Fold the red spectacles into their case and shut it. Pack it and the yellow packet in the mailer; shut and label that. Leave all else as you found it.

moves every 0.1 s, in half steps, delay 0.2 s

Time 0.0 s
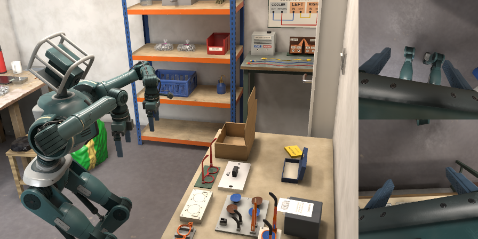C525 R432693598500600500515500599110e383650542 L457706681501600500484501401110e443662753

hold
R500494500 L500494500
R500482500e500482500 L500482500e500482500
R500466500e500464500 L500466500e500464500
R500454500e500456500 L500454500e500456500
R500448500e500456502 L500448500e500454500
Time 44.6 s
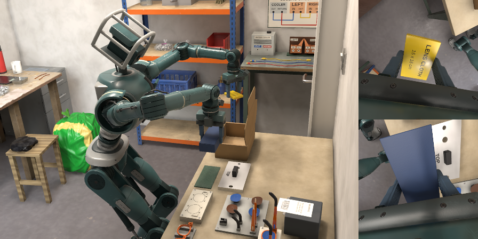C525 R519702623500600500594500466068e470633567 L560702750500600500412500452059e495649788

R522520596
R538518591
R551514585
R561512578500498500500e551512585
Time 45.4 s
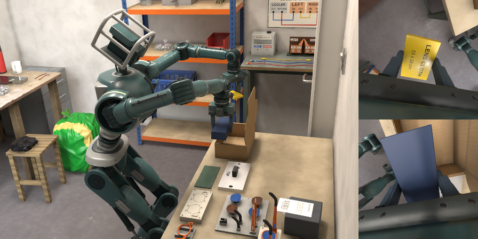C525 R538710662500600500594500467068e495638602 L560702750500600500412500452059e495649788

R551506543
R530502524
hold
hold
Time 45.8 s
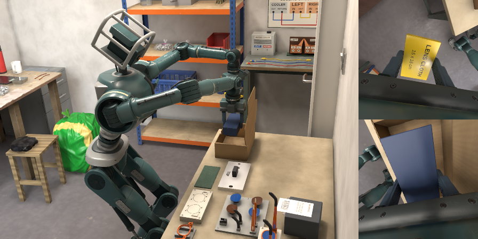C525 R549711672500600500594500467068e499643616 L560703750500600500412500452059e495649788

hold
hold
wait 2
R502500498
hold
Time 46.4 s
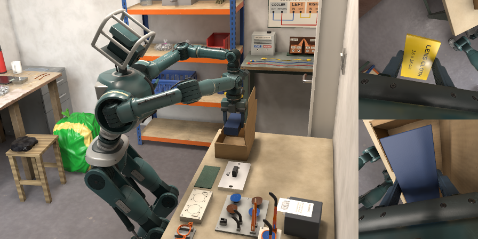C525 R549711671500600500594500467068e499643616 L560702750500600500412500452059e495649788

hold
R500498500
hold
R500512502
R500534502
R500556502500500502500
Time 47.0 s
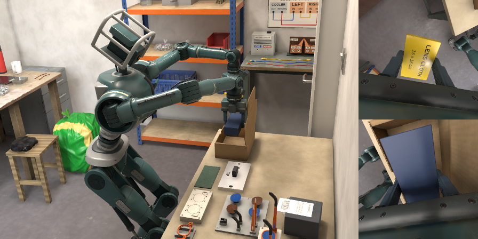C525 R549711671500600500594500467068e499644616 L560702750500600500412500452059e495649788

R500570500
R500576500
R500574500
R502560500
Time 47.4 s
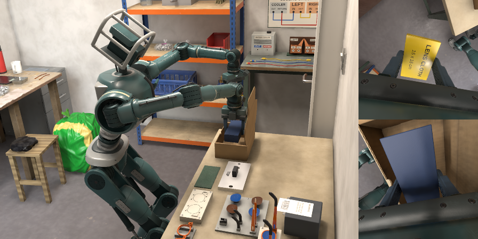C525 R549725671499600500594501467068e501652617 L560702750500600500412500452059e495649788

R502542500
R500524500
hold
hold
